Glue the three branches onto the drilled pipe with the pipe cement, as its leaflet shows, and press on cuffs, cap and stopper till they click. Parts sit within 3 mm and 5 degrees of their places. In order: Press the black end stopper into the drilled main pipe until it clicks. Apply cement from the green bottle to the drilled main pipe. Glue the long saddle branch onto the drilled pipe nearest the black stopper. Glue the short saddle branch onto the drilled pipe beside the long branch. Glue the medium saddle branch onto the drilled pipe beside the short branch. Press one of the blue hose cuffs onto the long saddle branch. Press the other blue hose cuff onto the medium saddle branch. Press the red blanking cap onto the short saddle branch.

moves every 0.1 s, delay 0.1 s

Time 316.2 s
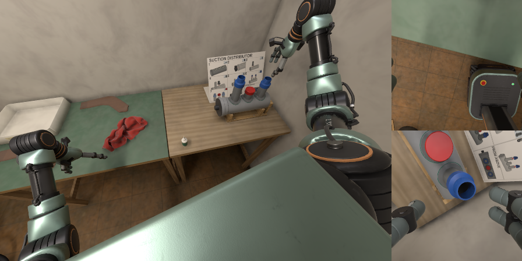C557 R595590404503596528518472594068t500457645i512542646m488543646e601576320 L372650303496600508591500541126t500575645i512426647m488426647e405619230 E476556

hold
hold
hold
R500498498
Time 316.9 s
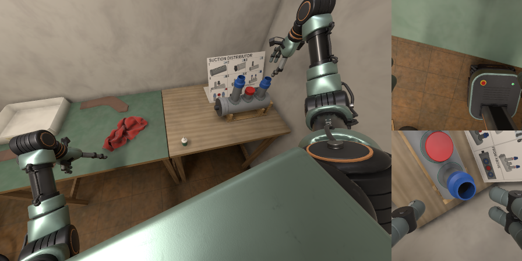C557 R595590404503596528517472594068t500457645i512542646m488543646e601576320 L372650303496600508591500541126t500575645i512426647m488426647e405619230 E476556

done
